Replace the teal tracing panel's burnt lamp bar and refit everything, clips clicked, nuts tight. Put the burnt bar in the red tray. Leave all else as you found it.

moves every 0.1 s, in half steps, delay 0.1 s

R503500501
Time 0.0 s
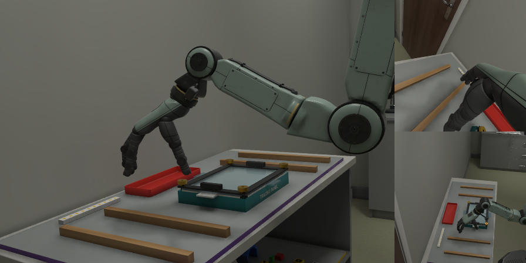C509 R474558497500600500402500521115t519487648i527625649m505626650r484626645e578535463

hold
Ri501500500m501500500r500488501
Ri502500500m502500500r500451492
Ri503500500m502500500r502430465
Rm502500500r503441438
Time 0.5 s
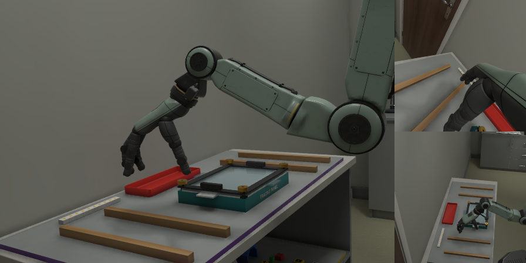C509 R474558497500600500402500521115t519487648i529625649m507626650r483591643e578535463

Rr504473445
hold
Rr500500491
hold
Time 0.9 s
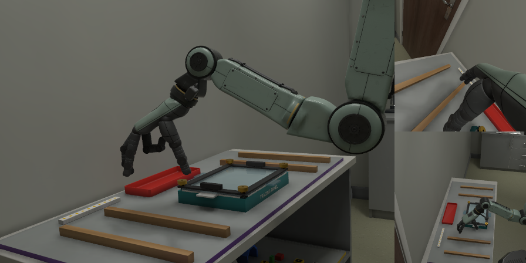C509 R474558497500600500402500521115t519487647i530625649m508626650r487548581e578535463

R503496501
R503482501e496482499
R503466503e496464499
R503458503e496456499
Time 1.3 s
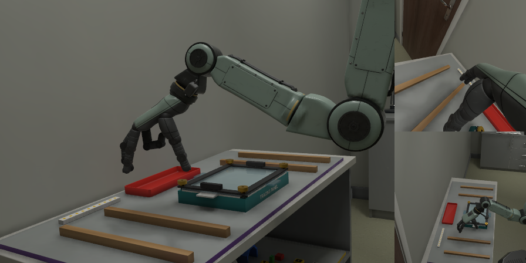C509 R474555497500600500402500521115t519487647i530625649m508626650r487548580e578534464

R503464501e496458499
R503476501e497468497
hold
hold
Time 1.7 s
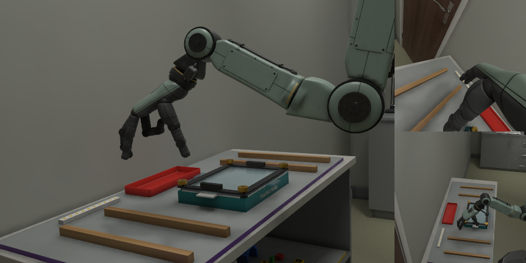C509 R474548497500600500402500521115t519487647i530625649m508626650r487548580e578525463

hold
hold
hold
R506506511500514500500t500503501i500495501m500497500
R507510521500530500500t500506501i500491501m500494500
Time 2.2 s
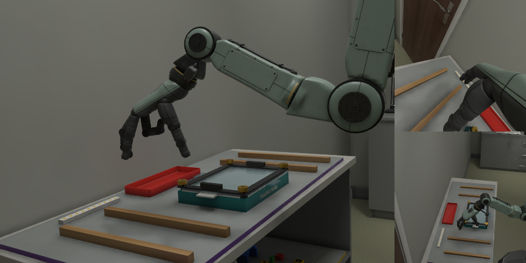C509 R474548497500600500402500521115t519487647i530625649m508626650r487548580e578525463

R512516530500544500500t500509501i500489500m500491500
R514520538500554500500t500510500i500490500m500490500
R515522541501560502500t500510500i500490500m500489500
R515520541501562502500t500510500i500490500m500489500
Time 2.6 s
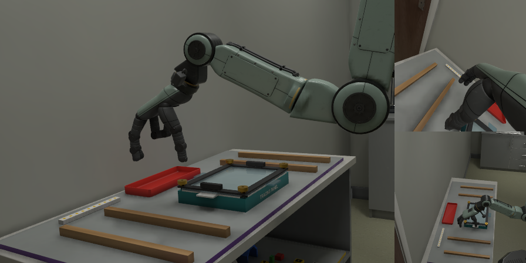C509 R476551503501600500414501551099t520497649i530612650m508616650r487548580e579525462

R515522541500562500500t500510500i500489500m500489500
R513520542502562499500t500511500i500490500m500489500
R513522542502562499500t500511500i500490500m500489500
R515522541500560500500t500511500i500489500m500489500
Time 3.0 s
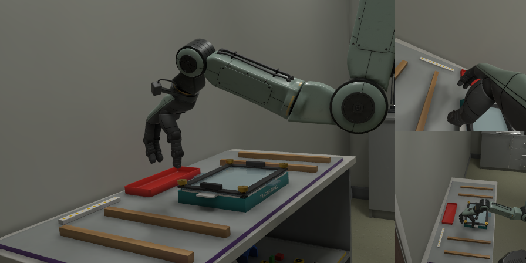C509 R479556512500600499446500584072t520509649i530599650m508602650r487548580e577525462

R515520541500560500500t500510500i500489500m500489500
R515520541501562497500t500509500i500494500m500489500
R513522540501562497500t500509500i500495500m500495500
R513522542499562498500t500508500i500496500m500495500
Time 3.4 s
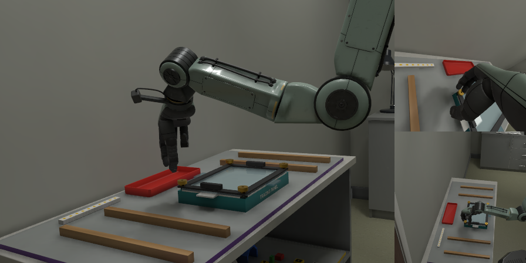C509 R482560520499600499490500600046t520522649i530586650m508588650r487548580e570523464

R513520542500562500500t500503500m500497500
R515520541502562499500m500499500
R515520541499560498500t500505499i500497499m500497499r500500499
R515518539499556498500t500501500i501500500m500499500r499500500
